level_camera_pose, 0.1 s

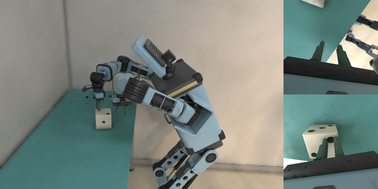R -253 670 1335, 1 100 -1, -38 1 93, 18. L -91 641 1199, 1 100 0, 97 -1 25, 36. Base. Camera 786, 2 39 92, 100 -5 0
R437668584501600499462501593018 L477660550501600500597499525036 B500500500

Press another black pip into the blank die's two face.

R437667584501600499462501593009
